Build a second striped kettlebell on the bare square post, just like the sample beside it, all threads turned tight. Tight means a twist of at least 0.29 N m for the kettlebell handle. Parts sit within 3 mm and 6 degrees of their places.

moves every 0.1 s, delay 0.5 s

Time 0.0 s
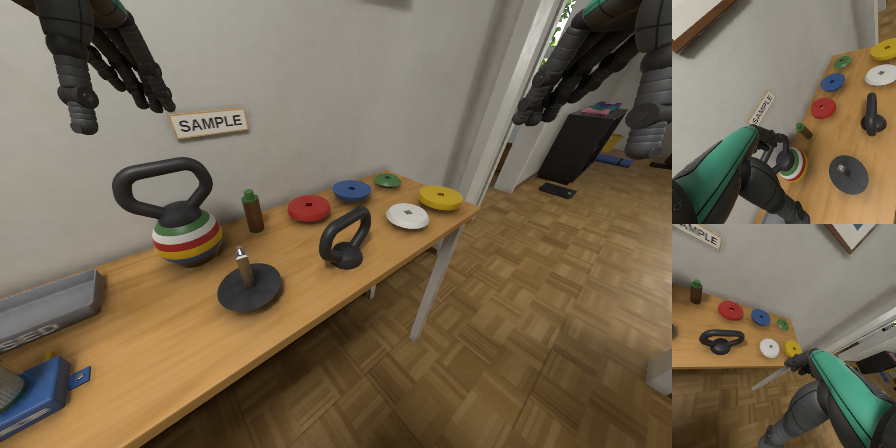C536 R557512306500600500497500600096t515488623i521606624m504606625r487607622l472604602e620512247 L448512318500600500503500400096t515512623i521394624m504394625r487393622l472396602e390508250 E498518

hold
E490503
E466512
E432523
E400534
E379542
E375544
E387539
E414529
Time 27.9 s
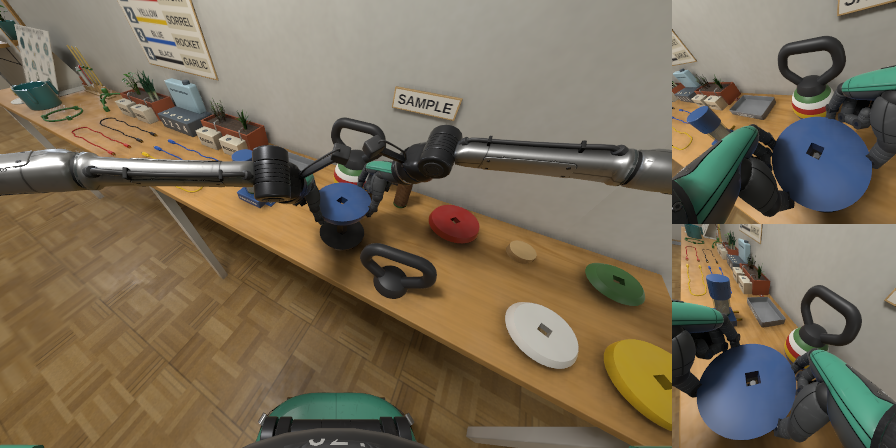C549 R518596350466594491481503598036t506512623i513582625m506545562r490543556l478541551e607534280 L494597344532594505521498402030t509483623i513421625m506455562r490457555l478458551e405533287 E500541

hold
R492494497 L506495498
R492502497 L506503498
R492512497 L506512499e506504504
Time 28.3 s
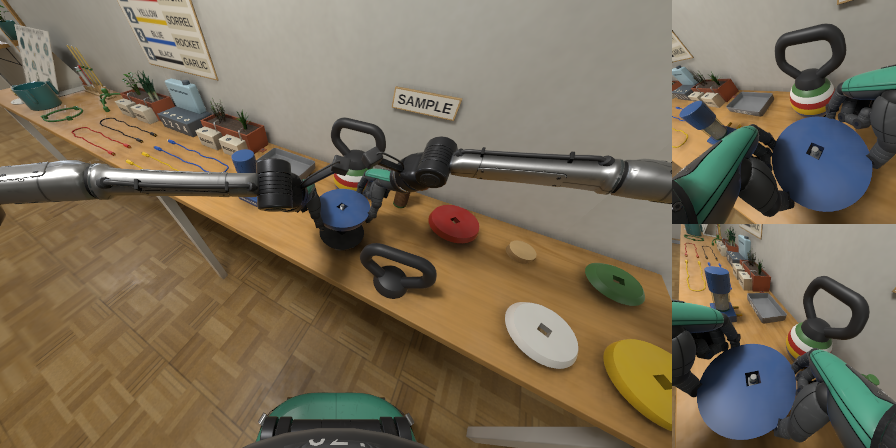C549 R518600349466594490481503598036t506512623i513582625m506545562r490543556l478541551e607535280 L494601344532594505521498402030t509483623i513421625m506455562r490457555l478458551e406535288 E500541

R492520497 L506520499e506507504
R492523497 L506523499e507511504
R492519497 L506520499
R492513497 L506513498
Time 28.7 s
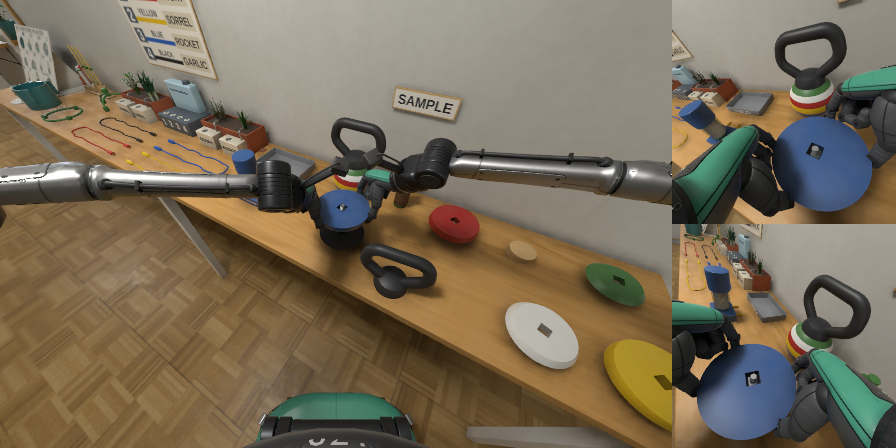C549 R518601350466594490481503598036t506512623i513582625m506545562r490543556l478541551e607536280 L494602344532594505521498402030t509483623i513421625m506455562r490457555l478458551e406536288 E500541

R494505497 L505505498
R495500497 L503503497
R497501498 L502504497t507489499i503513499
R498501499 L500506497
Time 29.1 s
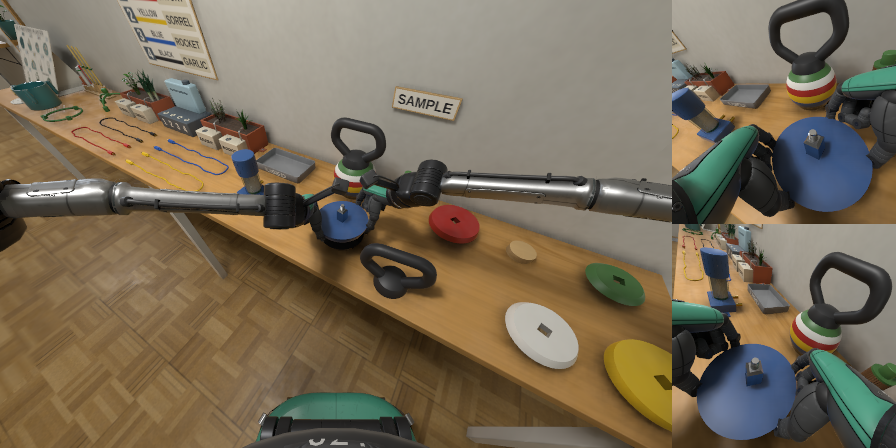C549 R518613349466594490481503598036t506512623i513581625m506545562r490543556l478541551e605541281 L494614344532595505521498402030t509483623i513421625m506455562r490457555l478458551e408541289 E500541

R499502499e498497502 L499507497498501500500
R501503499t507510500i502489500r500501500 L498508496
R502502499t507504500i502495500m500500503r500499502l500500501 L496507496t505497500i501506500m500501503r500501502l501501502
R504498500t506494501i501505501m500499506r500498506l501497503 L494499497t503511501i500491501m500502507r500502506
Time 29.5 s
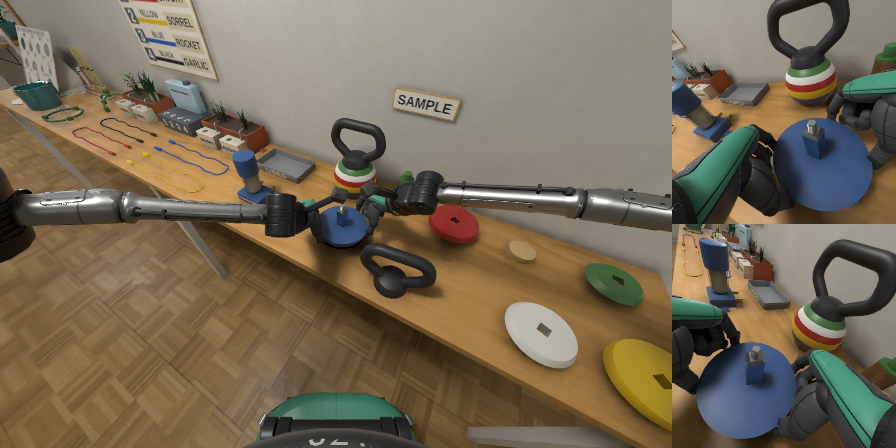C549 R518616350465593491480502598035t507513624i514582625m506545562r490543556l478541551e605543282 L494615345533594507521500402029t510483623i514422625m506455562r490457555l478458551e407542289 E500541

R509493501t504488501i500512501m500499510r500498508l501498505 L489493496t502519501i500482501m500499508r500501506l501502507
R513485502t503488500i500512500m500499508r500499507 L486485496m500499507r500502507l500501504
R510471502m500500505l500500503 L490471497t500510500m500500506r500501505e489482493
R504457501m500500502r500500502 L496457499i500497500r500501503l500500502e492475495
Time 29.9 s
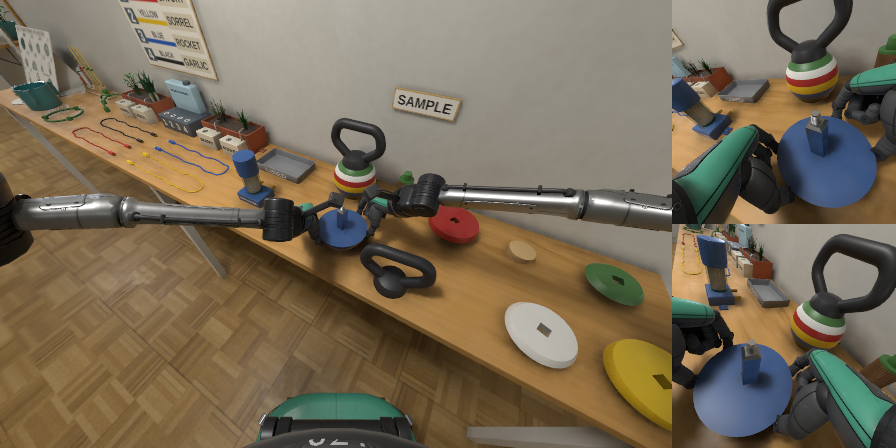C549 R520617350466593491480502598030t510516624i515577625m506545563r490543556l478541551e605542281 L492618344533594505520498402020t513477623i515429624m506455563r490457556l478458551e406543288 E500541

R501449499l500500502 L500449499r500500502
R501450495500501500500t500504500i500496500r500500501l501500502 L502449498499501500500t500496500i499503500l501501503
R501464487500507499500t500506500e508484491 L502463499500508500500t500494500i500504500m500500499l501501501
R502482480500514499500t500510500i500491500m500500498r500500498l500500499e507489491 L501480502501515499500t500490500i500507500m500500497r500500498l500500499
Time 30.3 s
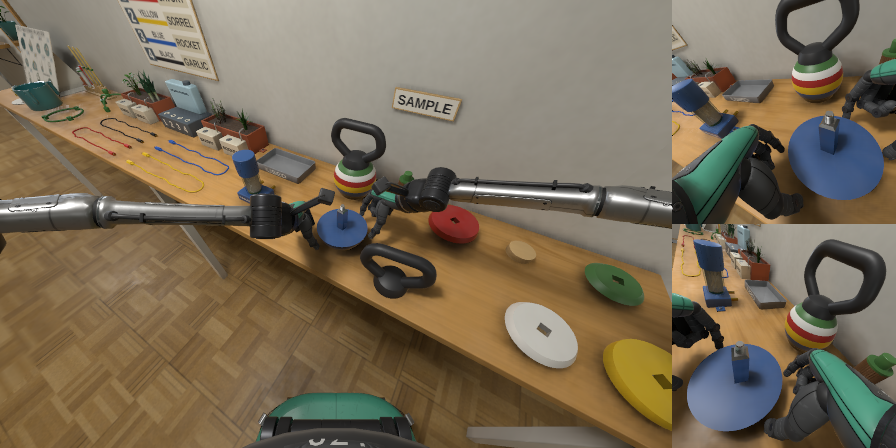C549 R524610351465593491480502598047t515504624i515589625m506543573r490540565l479539557e608539279 L488611343533594505520498402047t515495624i515411625m506456573r490460564l478460557e402539285 E500541

R501492478501517499500t500501500i500499500m500500501r501500500l500500501 L501490503501517499500t500499500i501500500m499500500r499500500l500501500
R501495479501516500500m500500501r500500501l500500501 L502493502501516499500i500499500m500500501l500500501
R501497483501513500500r500500501 L503495501501513499500r500500501
R500498488501509499500 L502496501501509499500
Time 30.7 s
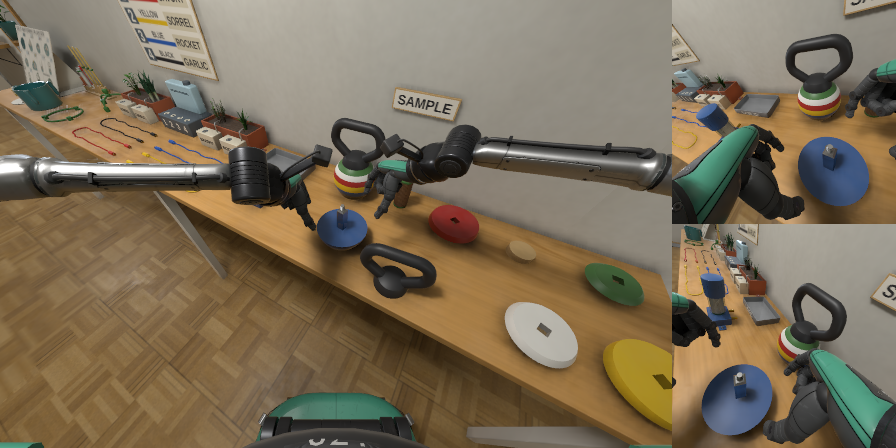C549 R524591348466594493484502599044t515506624i515587625m506543574r490540566l479539559e612531276 L488592342533594503515498401044t515493624i515413626m506456574r490460566l479461559e398530282 E500541

R499499494 L501498501
R499500498
hold
hold
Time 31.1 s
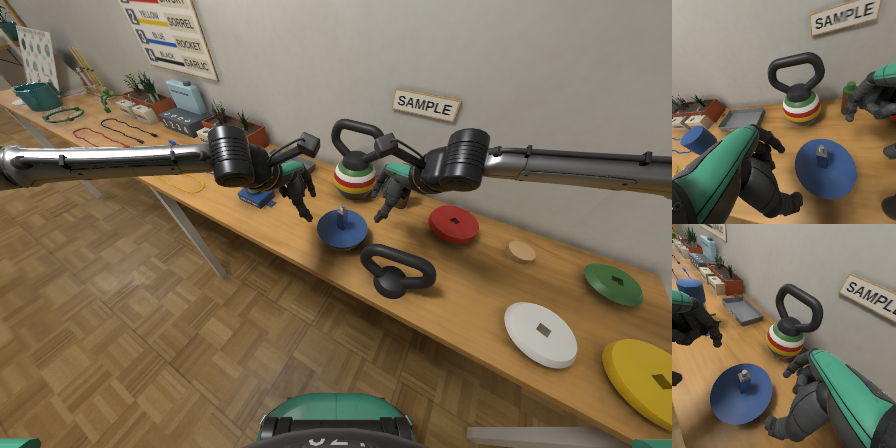C549 R525589340465594503508500600041t515508624i515586625m506543574r490540566l479539560e615531272 L489589343534594497492500400042t515492624i515414626m506456574r490460566l479461560e396530280 E500541

hold
hold
L500500499
R500500499 L500501499
hold
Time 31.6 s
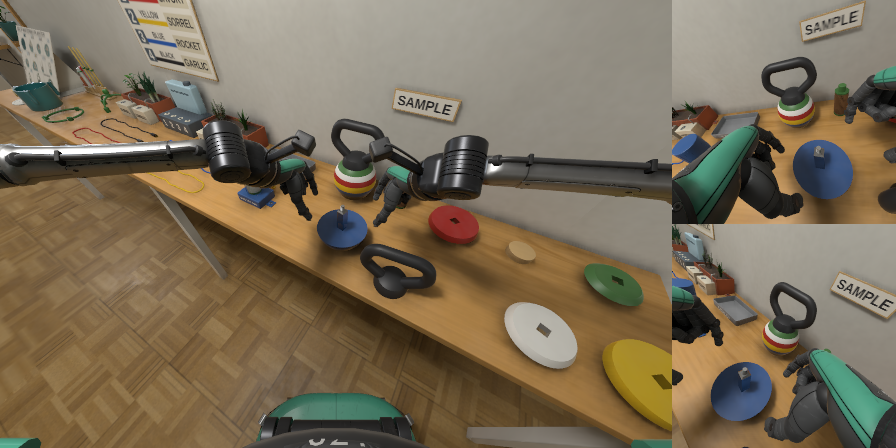C549 R525589339466594504511500599042t515508624i515586625m506543574r490540566l479539560e614531273 L489588343534594496489500401042t515492624i515414626m506456574r490460566l479461560e396530280 E500541

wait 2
B500499498
B499496491
B497491480
R502499500500500501500 L502499499 B496486468
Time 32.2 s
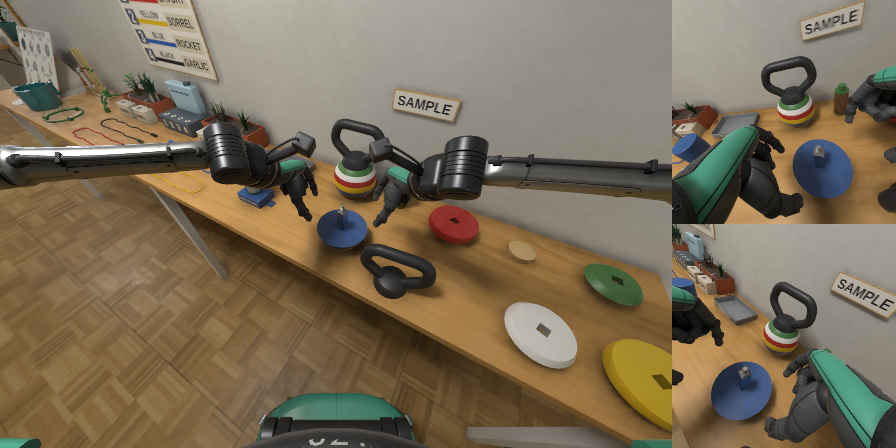C549 R525589338466594504511500599042t515508624i515586625m506543574r490540566l479539560e614531272 L489589343534594496489500401042t515492624i515414626m506456574r490460566l479461560e396530280 E500541

R503499499 B495482458
B494478449
B492474441
B491471435
B490469429
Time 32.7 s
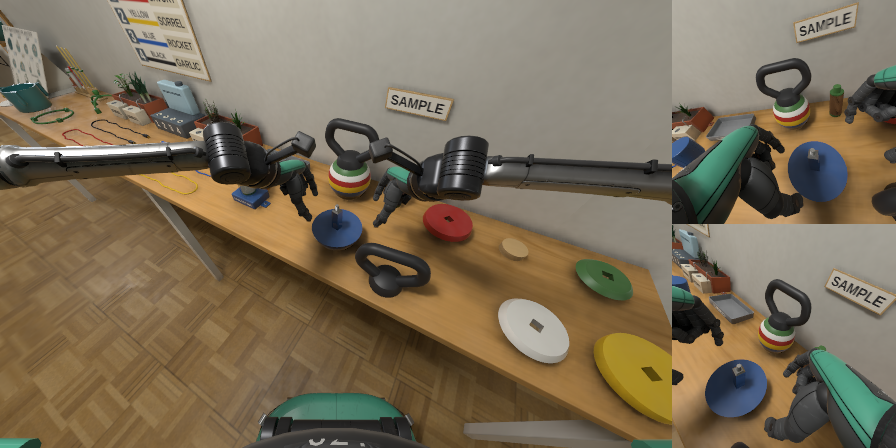C549 R525589338467594504511500599042t515508624i515586625m506543574r490540566l479539560e617531270 L489589343535594496489500401042t515492624i515414626m506456574r490460566l479461560e398530281 E500541

B490468424
B489467422
B489466421
B489466422
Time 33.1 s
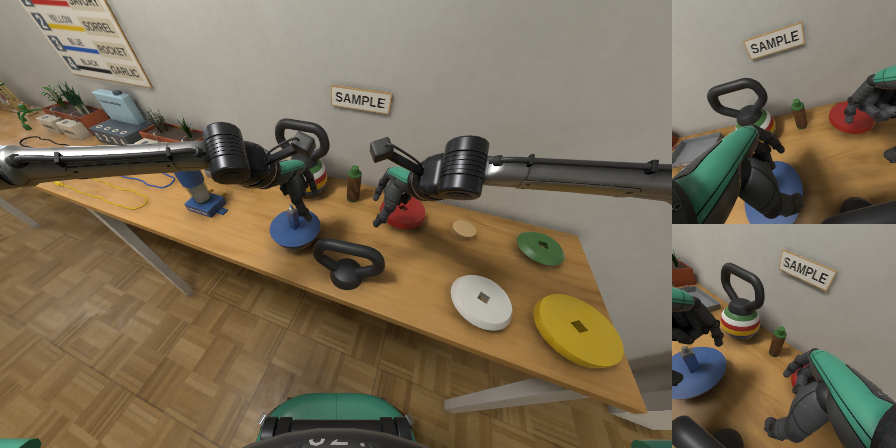C549 R525589338466594504511500599042t515508624i515586625m506543574r490540566l479539560e618531269 L489589343534594496489500401042t515492624i515414626m506456574r490460566l479461560e399530281 E500541

B489467424
B490469428
B491472433
B492475440
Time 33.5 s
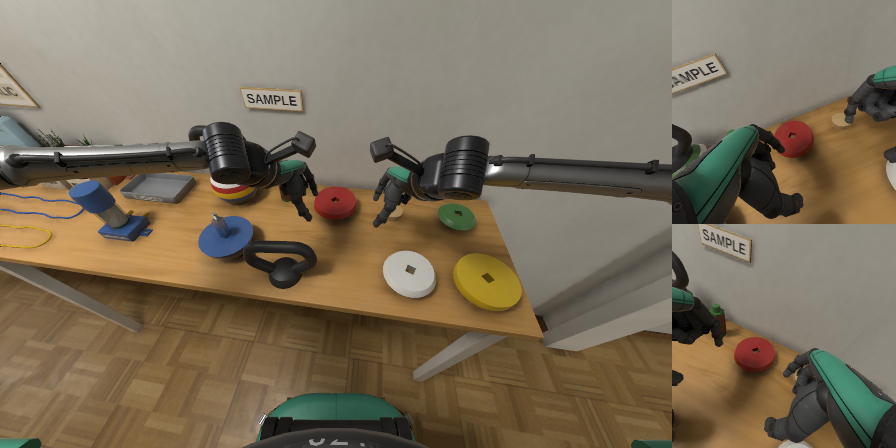C549 R525589338466594504511500599042t515508624i515586625m506543574r490540566l479539560e618531268 L489589343534594496489500401042t515492624i515414626m506456574r490460566l479461560e399530282 E500541

B493478449
B495481458
B497486467
B498491478
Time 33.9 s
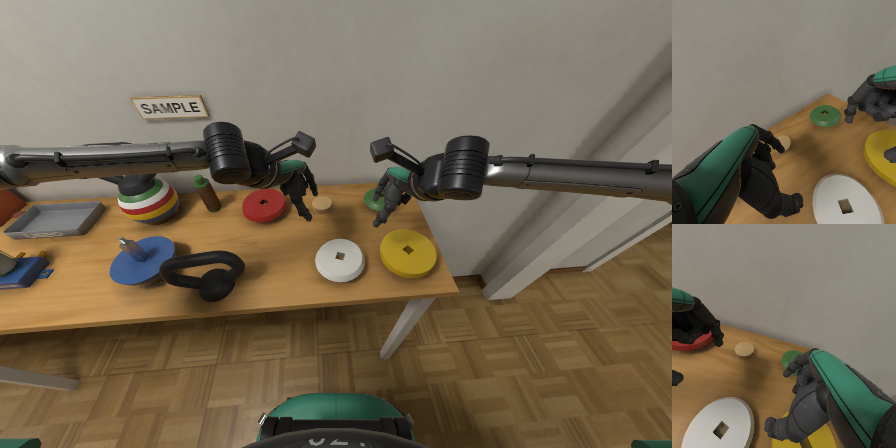C549 R525589339465594504511500599042t515508624i515586625m506543574r490540566l479539560e617531269 L489589343534594496489500401042t515492624i515414626m506456574r490460566l479461560e398530282 E500541

B499495490
hold
hold
hold
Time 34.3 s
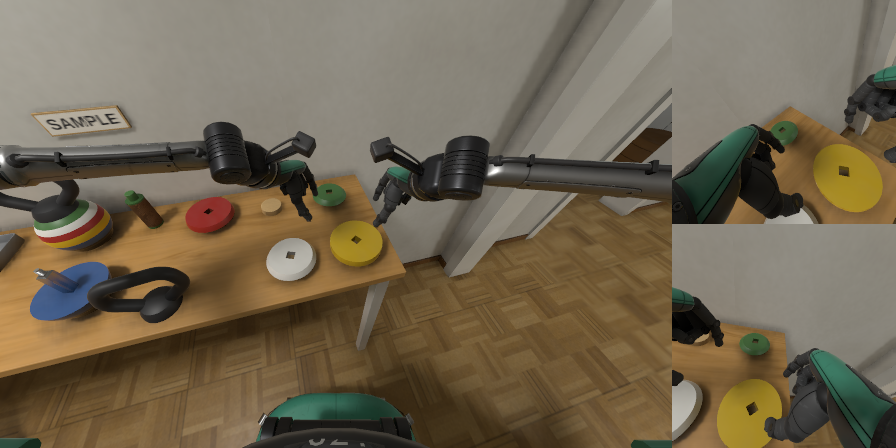C549 R525589339465594504511500599042t515508624i515586625m506543574r490540566l479539560e615531271 L489589343534594496489500401042t515492624i515414626m506456574r490460566l479461560e396530281 E500541

hold
R501506500 L501506500
R500514500 L500514500
R499523501 L499524500
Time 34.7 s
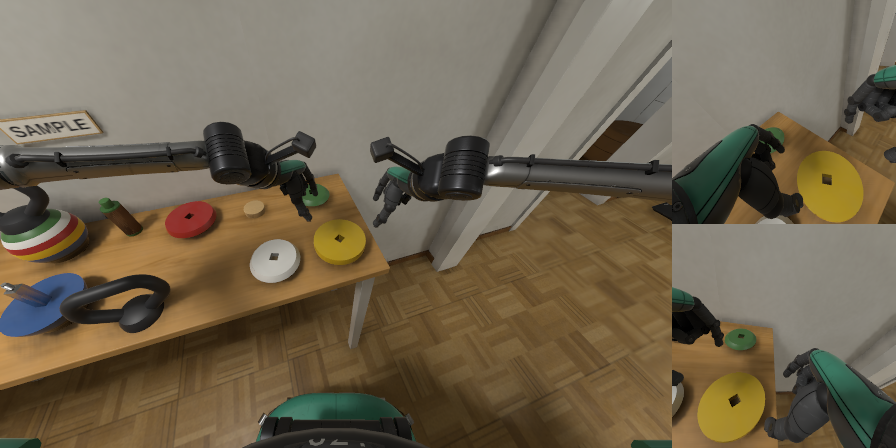C549 R525589338466594504511500599042t515508624i515586625m506543574r490540566l479539560e615531272 L489589343534594496489500401042t515492624i515414626m506456574r490460566l479461560e396530280 E500541

R499530501 L499530501
R500533501 L500532501
R500531501e496511504 L500531500e504512504
R500524501 L500524500e505508504
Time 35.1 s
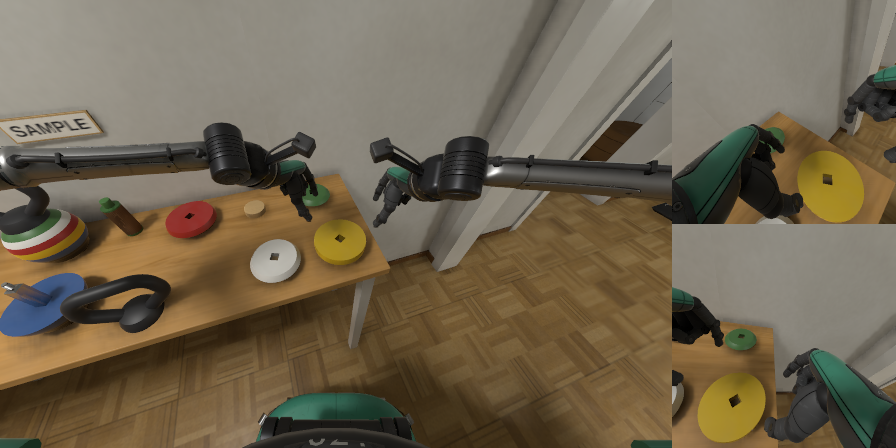C549 R525591339466594504511500599042t515508624i515586625m506543574r490540566l479539560e614532273 L489591343534594496489500401042t515492624i515414626m506456574r490460566l479461560e396531280 E500541

R500515500500499500500 L500516500
R501508500 L500508500500499500500
R500502500 L500502499
hold
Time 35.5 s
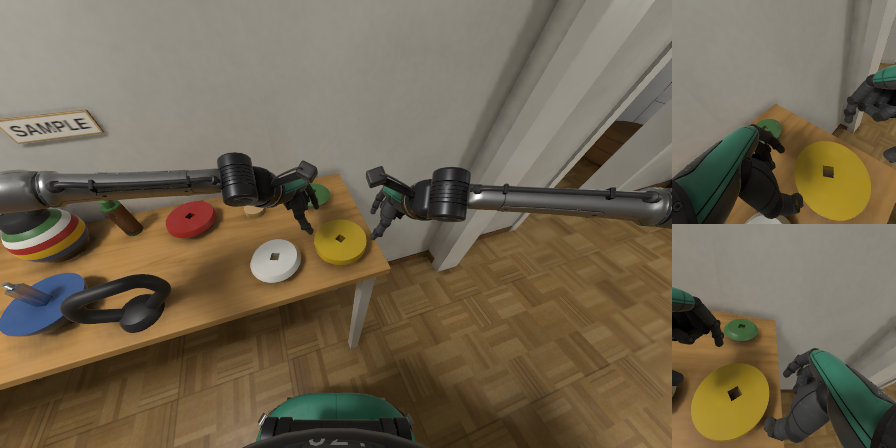C549 R525603339466594504511500599042t515508624i515586625m506543574r490540566l479539560e613538275 L489603343534594496489500401042t515492624i515414626m506456574r490460566l479461560e397537281 E500541

hold
hold
hold
hold
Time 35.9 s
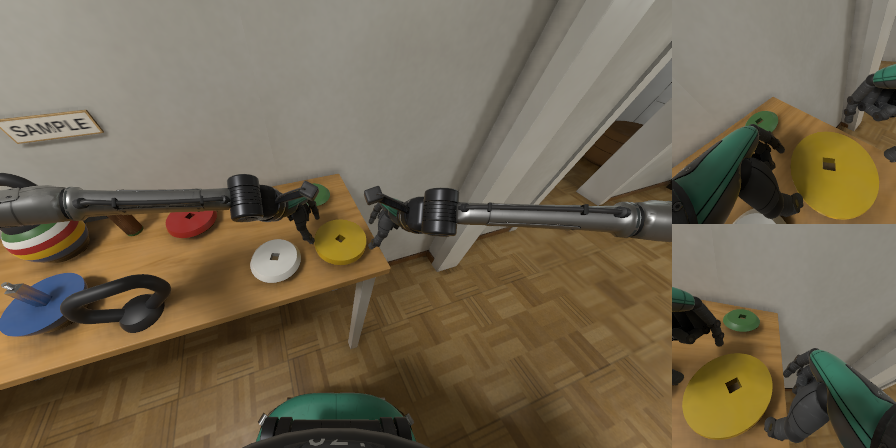C549 R525610339466594503510500599042t515508624i515586625m506543574r490540566l479539560e612539275 L489610343534594496489500401042t515492624i515414626m506456574r490460566l479461560e398539282 E500541

R501499500 L501499501
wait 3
R499504497 L495505496
R498509495 L492512493
R498518496 L494520494
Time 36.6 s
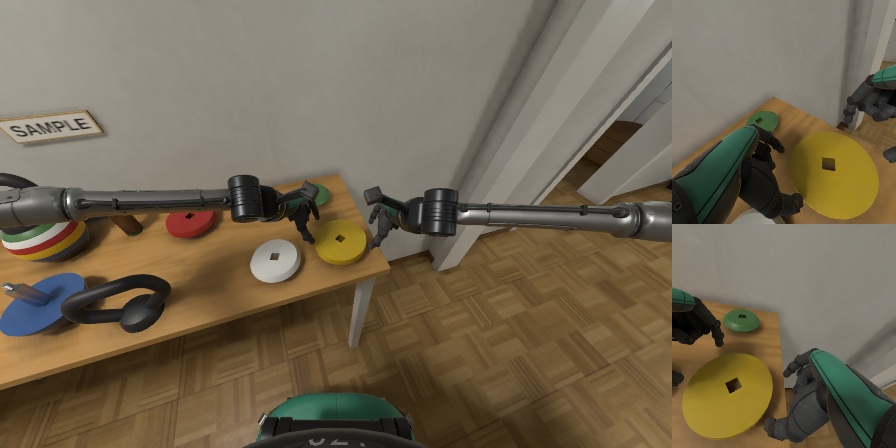C549 R525609339466594503510500599042t515508624i515586625m506543574r490540566l479539560e612539275 L489609343534594496489500401042t515492624i515414626m506456574r490460566l479461560e398539282 E500541

R499524498 L497525497
R500522499 L499523500
R500517500e496506503 L500517500
R500513500 L500512500
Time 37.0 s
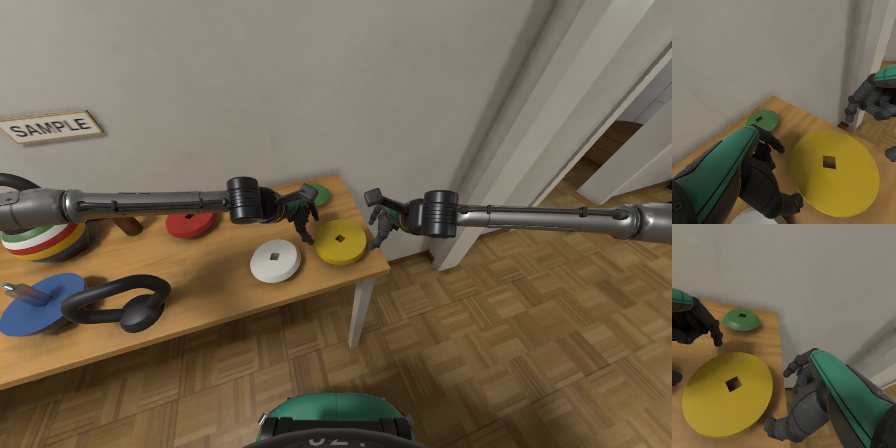C549 R525611338466594503510500599042t515508624i515586625m506543574r490540566l479539560e612540275 L487612342534594496489500401042t515492624i515414626m506456574r490460566l479461560e397540281 E500541

R500509499 L500510499
R500506499
L500509499
R500506500 Lt500501501
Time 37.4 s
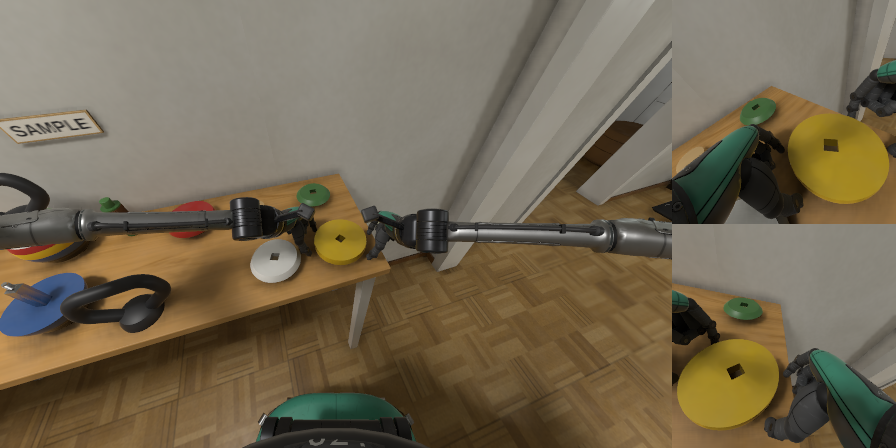C549 R524620338466594503510500599042t515508624i515586625m506543574r490540566l479539560e610545276 L487621341534594496489500401042t515492624i515414626m506456574r490460566l479461560e398545281 E500541

Li500501500
R500505500 L500508499
R499502500500501500500t499499501 L502503499
R496499500i499500501 L504499499500500501500t499501500e501497502
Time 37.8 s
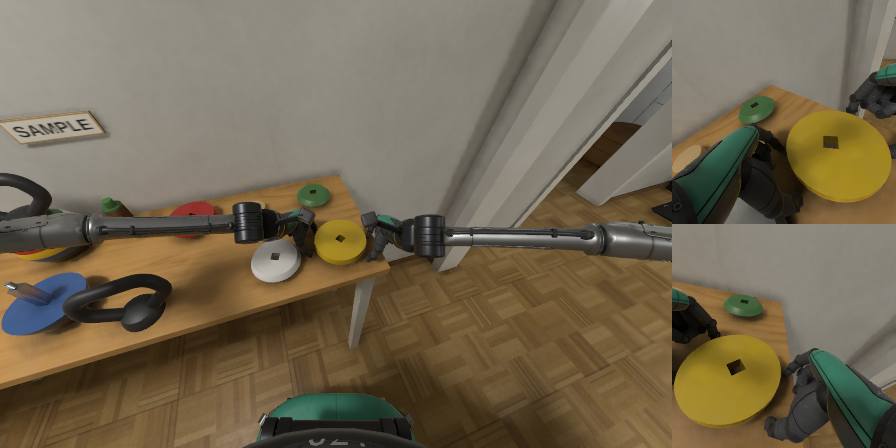C549 R524622339465594504510500599042t516508624i515586625m506543574r490540566l479539560e610545277 L487622342535594497489500401042t515492624i515413625m506456574r490460566l479461560e398546282 E500541

R493498501 L508498499i499501500e504498504
R489499501 L510498499t500501500i500502500e506500505
R486499501t500499500i500502500 L513498498i500499500e508502506
R485499501t501504500i501497500m500500499r500500499l500500499 L515499498t500499500i500503500e509503507
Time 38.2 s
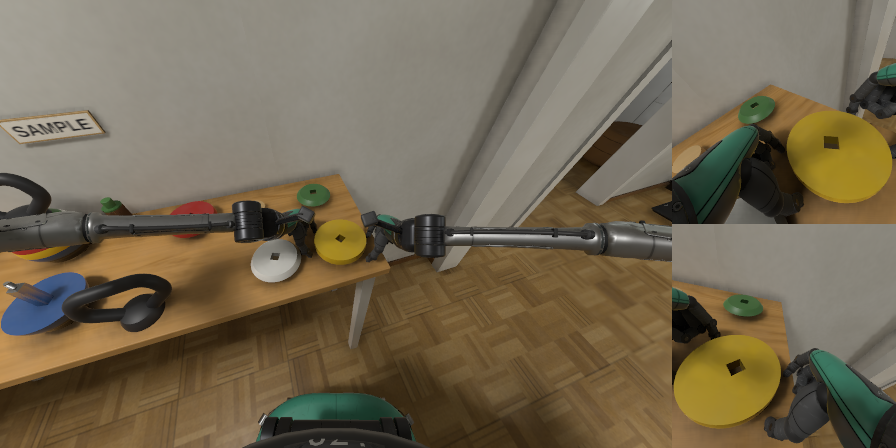C549 R524622339465594504510500599042t515508624i515586625m506543574r490540566l479539560e610545277 L487622342534594496489500401042t515492625i515413625m506456574r490460566l479461560e398546282 E500541

R489499501t502509500i501492500m500500497r500500497l501500497 L511500499t500502500i500501500e507502505
R493500500500500500500t506511500i501490499 L507499499t504496500i501506500r500500499l500500499
Rm500500497r500500497l501501497 Lt506491500i502509500m500500498r500500497l500500498
Rt509512500i502493500m500500497r500500497l501500497 L507499498t506486500i502512500m500500497l501500497
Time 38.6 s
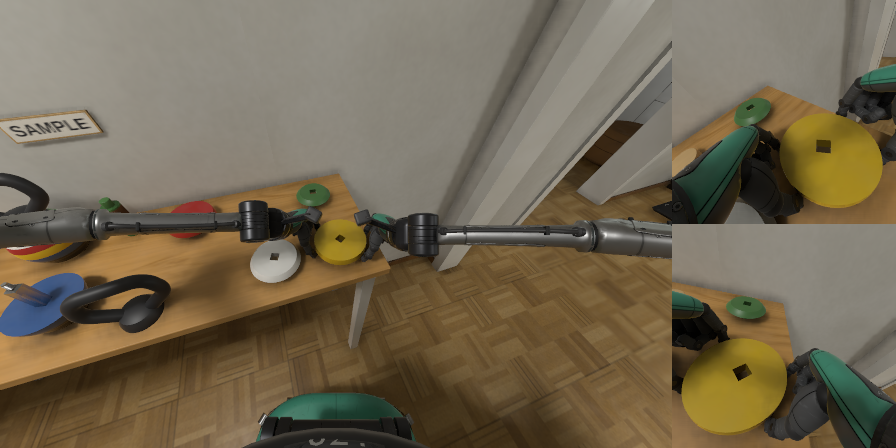C549 R520621339466594504511500599043t514506625i515587626m506543574r490540566l479539560e607546279 L491621341534594496489500401043t514493625i515415625m506456574r490460566l479461560e401545283 E500541

Rm500500497r500500497l500500498 Lt506487500m500500497r500500497
Rm500500497r500500497l500500498 Lm500500497r500500497l501499497
R495499500 L506498498t507488500m500500497r500500497
R495495500m500500497r500501497l500501498 L506494498
